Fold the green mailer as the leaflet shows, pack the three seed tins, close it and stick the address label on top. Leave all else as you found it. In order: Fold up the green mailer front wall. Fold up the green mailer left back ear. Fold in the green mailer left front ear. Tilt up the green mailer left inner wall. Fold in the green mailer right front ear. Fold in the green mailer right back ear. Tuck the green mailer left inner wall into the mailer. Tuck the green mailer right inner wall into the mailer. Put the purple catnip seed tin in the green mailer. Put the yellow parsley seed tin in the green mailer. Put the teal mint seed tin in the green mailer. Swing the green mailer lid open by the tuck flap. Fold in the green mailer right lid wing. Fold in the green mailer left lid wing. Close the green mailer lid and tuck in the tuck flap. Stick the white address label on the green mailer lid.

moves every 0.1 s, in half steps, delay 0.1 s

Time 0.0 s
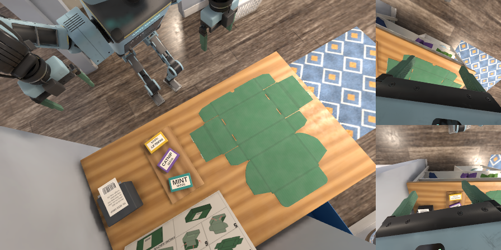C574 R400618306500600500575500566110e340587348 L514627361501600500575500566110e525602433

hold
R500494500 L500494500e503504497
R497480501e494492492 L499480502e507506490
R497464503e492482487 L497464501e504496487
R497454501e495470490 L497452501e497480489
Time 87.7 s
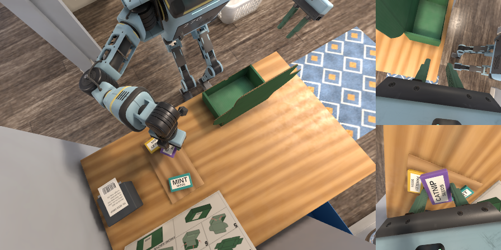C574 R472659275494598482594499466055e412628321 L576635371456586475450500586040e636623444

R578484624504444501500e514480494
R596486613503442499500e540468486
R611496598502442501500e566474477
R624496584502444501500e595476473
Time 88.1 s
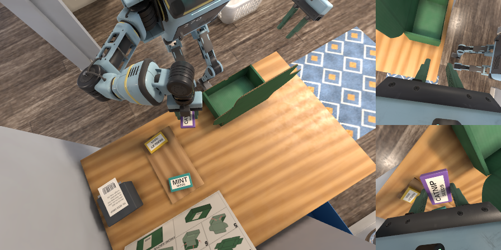C574 R490655300501598482600500507055e414624320 L576635371456586475450500586040e636623443

R631504575502444501500
R635504570501446498500
R633504570501462498500
R631502569501480498500
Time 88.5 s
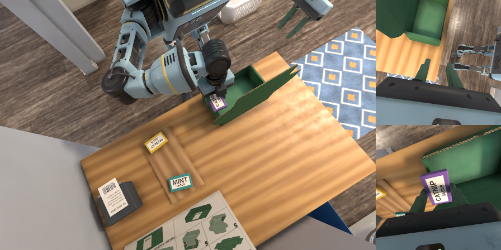C574 R518656316507599484589501545055e437621315 L576635371456586475450500586040e636623444

R631502569501492498500
R626502565e629488524
R592502548e593486525 Le501498503
R552502527
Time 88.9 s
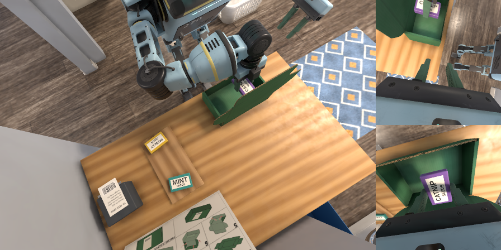C574 R543656329508599485586500550055e465619318 L576635371456586475450500586040e636623443

R520498509
hold
R500500500
hold
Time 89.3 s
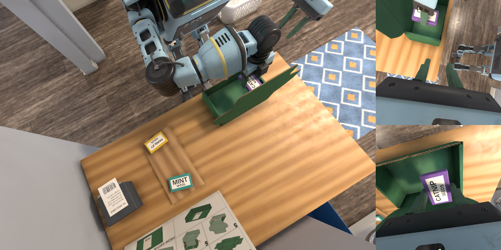C574 R550656333509598485586500550055e472618320 L576635371456586475450500587040e636623444

R500506500
R500534500
R500566500
R500582500
R500580500
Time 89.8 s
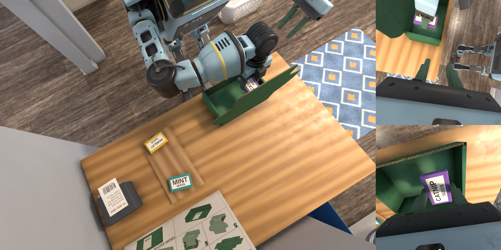C574 R550664333509598485587500550055e472622319 L576635371456586475450500586040e636623444

R500566500
R500550500
R500532500
R500520500
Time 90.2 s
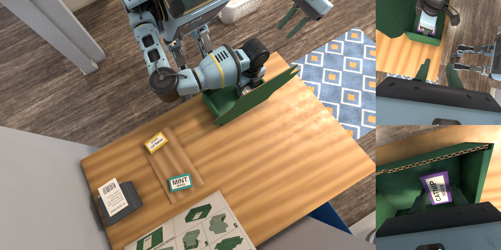C574 R550678333509598485586500550055e471630319 L576635371456586475450500586040e636623444

hold
hold
hold
hold
R500500500500500500510
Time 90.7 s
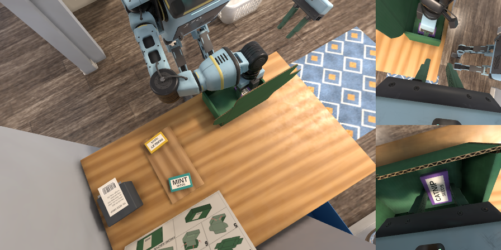C574 R550681333509598485586500550055e471631319 L576635371456586475450500586040e636623444

R500500500500500500503
R500500500500500500509
hold
hold
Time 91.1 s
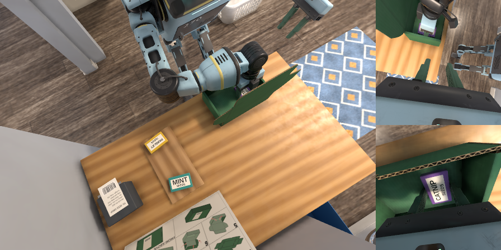C574 R550681333509598485586500550062e471631319 L576635371456586475450500586040e636623444

hold
R498490499
R494438500
R486386498
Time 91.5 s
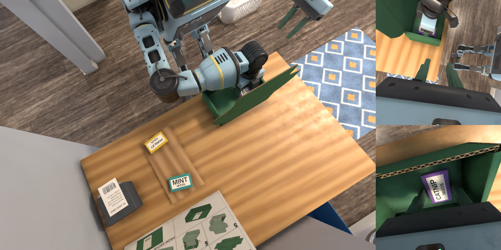C574 R549679333508599485586500550065e471631319 L576635371456586475450500586040e636623444

R457376484
R423400465500498500505
R394442443
R376480433499496502513 L498500499
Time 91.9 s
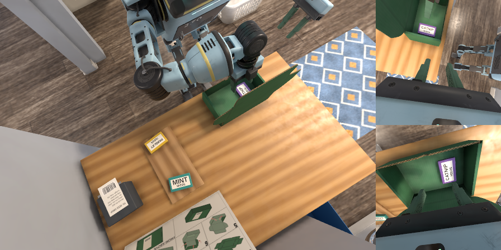C574 R541657329509598485586500551066e463619317 L576635371456586475450500586040e636623444

R369498429501494503500e359506493
R369500429501494503509
R369500429499496502500
R369504431499496502509
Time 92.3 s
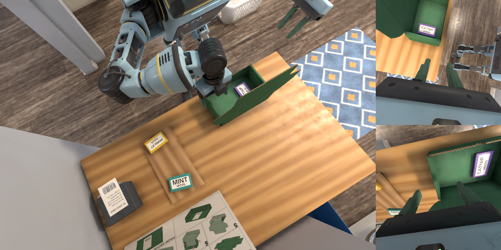C574 R510654313510598486584500554088e434620315 L576635371456586475450500586040e636623444

R371508430500496500500
R372516428500494500509
R375526425499494502500
R379532424499496502505e415510549
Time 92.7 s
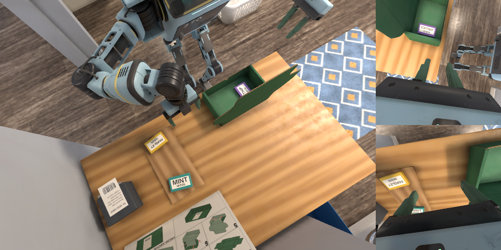C574 R485655299510598486582499557106e408625323 L576635371456586475450500586040e636623444

R382538423500496500500
R386538424500496500500
R406534439499496502500
R436524457
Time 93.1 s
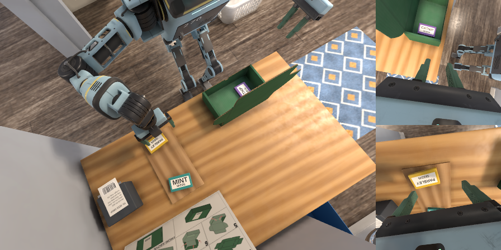C574 R457664281511599487580499560110e392627333 L576635371456586475450500586040e636623444

R467512477
hold
hold
R502500501500498500500
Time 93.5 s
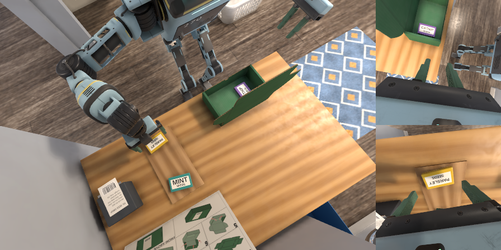C574 R450666277510599487579500561110e389628335 L576635371456586475450500586040e636623444

hold
hold
R504534501
R505566504500498500500
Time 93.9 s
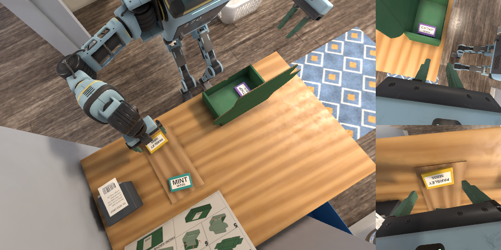C574 R451667277511599486579500561110e389628335 L576635371456586475450500586040e636623444

R501568503
R500546500
R500522500
hold
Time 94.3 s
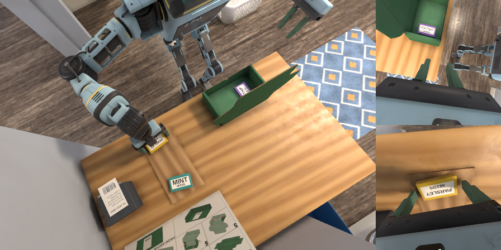C574 R451679277510599487578500562110e388631336 L576635371456586475450500586040e636623444

R500500500
R500500500500500500479
hold
hold
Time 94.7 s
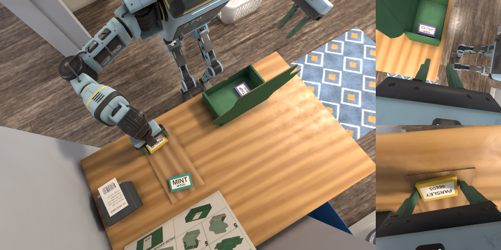C574 R451680277510599487578500562102e388631336 L576635371456586475450500586040e636623444

hold
R500500500500500500490
R500500500500500500490
R500500500500500500490
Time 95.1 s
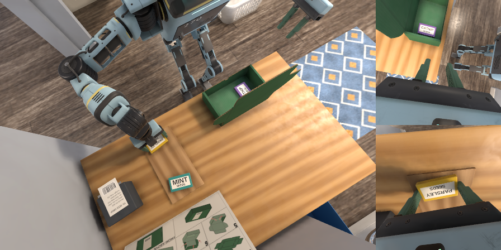C574 R451680277511599487578500562089e388631336 L576635371456586475450500586040e636623444

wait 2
R510442507500502500500
R526390517500504500500e512472487
R563392541500506500500
R595428564500506500500
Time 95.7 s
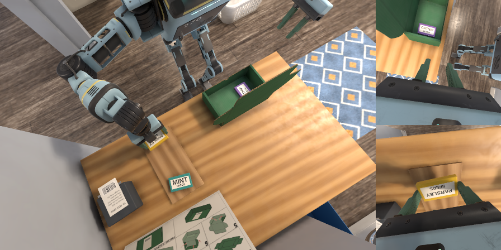C574 R455665280511598486580500560089e389628335 L576635371456586475450500586040e636623444

R615456574499508502500
R622470577500508500500
R627482576501508498500e589482451
R630490573501508498500
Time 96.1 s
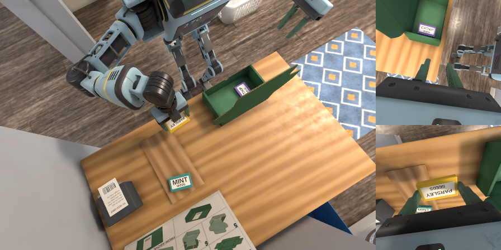C574 R480656296509598485583500556089e402625326 L576635371456586475450500586040e636623444

R631496569501508498500
R632502565502508501500
R632504565e632486473
R629504564501502498500e626486486
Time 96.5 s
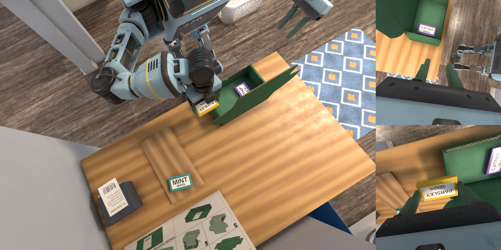C574 R508656311508599485586501550089e426623317 L576635371457586475450500586040e636623444

R601502551
R569500534
R534502517
hold
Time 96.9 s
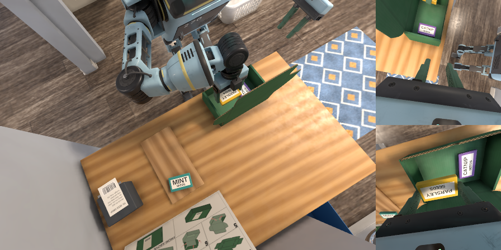C574 R528656320508599485587500550089e449620315 L576635371456586475450500586040e636623444

hold
R499500497
R501506498
R500534500
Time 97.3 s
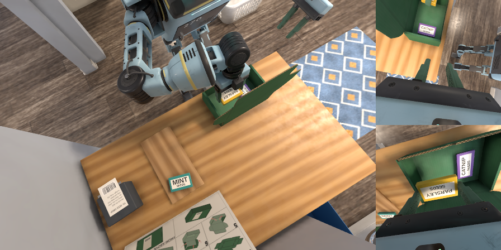C574 R528656320509598485587500550089e450620315 L576635371456586475450500586040e636623444

R500566500
R500582500
R500580500
R499568502
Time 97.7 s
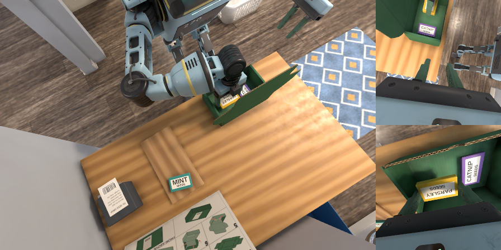C574 R528670320508599485586500550089e449627315 L576635371456586475450500586040e636623444

R499550502
R500532500
R500520500
hold
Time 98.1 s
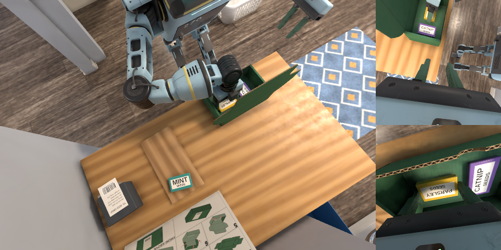C574 R528680320509598485586500550089e448633315 L576635371456586475450500586040e636623444

hold
hold
R500500500500500500510
R500500500500500500503
R500500500500500500505
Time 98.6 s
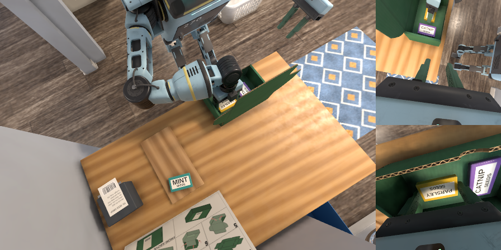C574 R528681321509598485586500550094e448633315 L576635371456586475450500586040e636623444

hold
hold
hold
R496468499
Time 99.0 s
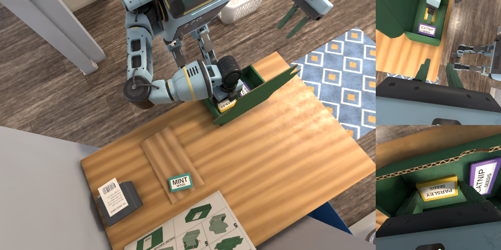C574 R528681321509598485586500550099e448633315 L576635371456586475450500586040e636623444

R492408499
R471376491e481434500
R441384475e449438503
R407420456500502500500
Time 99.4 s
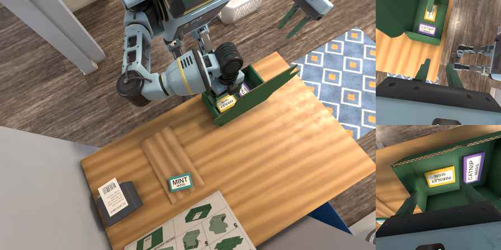C574 R524662319509598485586500550099e446625314 L576635371456586475450500586040e636623444

R382462442500506500500
R373492432499510502503
R375502425499512502500
R395508408502512501503
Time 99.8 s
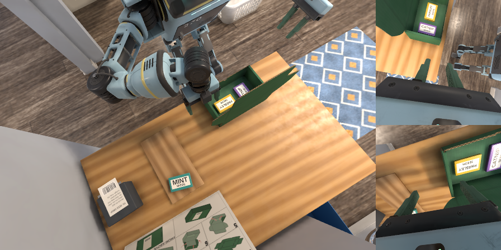C574 R499654306508598484589500546102e424622317 L576635371456586475450500586040e636623444

R421516387502512501500e448506519
R445524369499514502500
R467526359497514501500
R482528360500512500504
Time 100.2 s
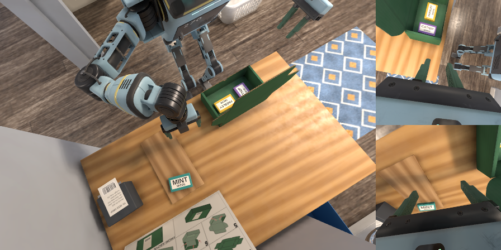C574 R483658281507599485593500537105e412624321 L576635371456586475450500586040e636623444

R484528367500512500500
R486526378497510501500
R490522398497508501500
R494518414497508501500
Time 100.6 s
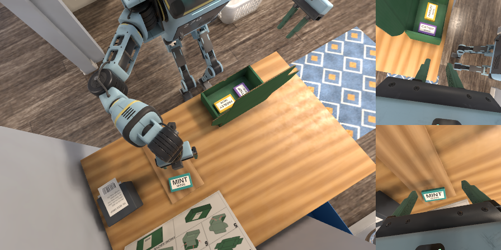C574 R479663257505599485595499530109e422626317 L576635371457586475450500586040e636623444

R496516421498508499500
R498514434498506499500
R499510456
R501504477497502501500
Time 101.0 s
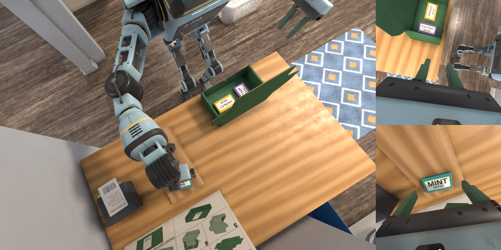C574 R477666240505599485597499525109e437625315 L576635371457586475450500586040e636623444

R503500490
hold
hold
hold
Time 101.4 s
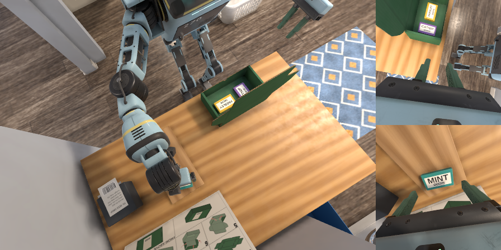C574 R477667237504599484597500524109e441624315 L576635371456586475450500586040e636623444

R503536497
R504568495
R501568496
R501544498
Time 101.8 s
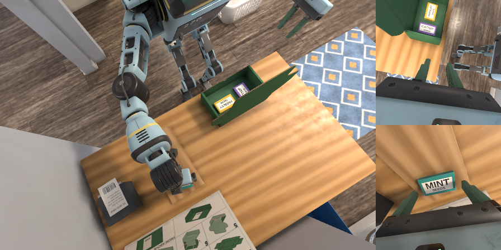C574 R477676236504599484597500524109e442628314 L576635371456586475450500586040e636623444

R500522500
hold
hold
R500500500500500500479
hold
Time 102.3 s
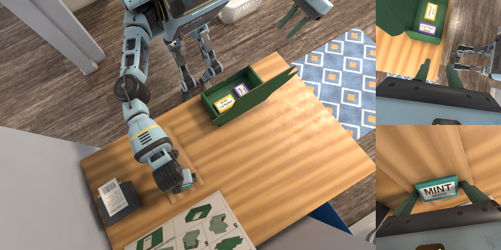C574 R477680236504599484597500524109e441631314 L576635371456586475450500586040e636623444

hold
hold
R500500500500500500490
R500500500500500500490
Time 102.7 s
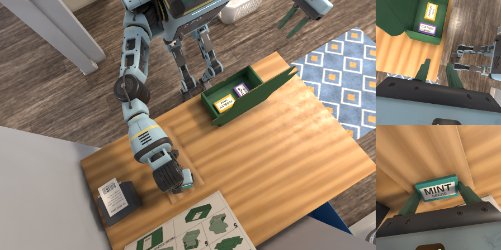C574 R477680236504599484597500524090e441631314 L576635371456586475450500586040e636623444

R500500500500500500490
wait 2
R500442513500498500500
R502392528500496500500
R501402551498494499500
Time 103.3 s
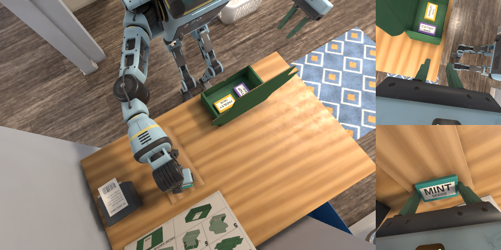C574 R477676237504599484597500525089e440629314 L576635371456586475450500586040e636623444

R501450570500494500500
R499472575502492501500
R502476587502492501500
R504480606502490501500
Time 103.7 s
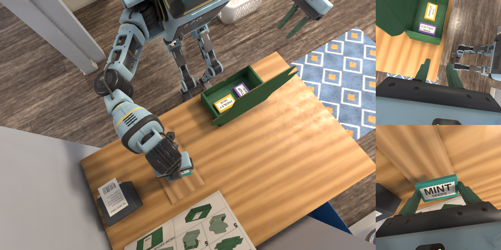C574 R478661250505598483596500530089e426625316 L576635371456586475450500586040e636623444

R503484623502488501500e427498525
R506484634502486501500e435492526
R514484641503486499500
R537488640503486499500
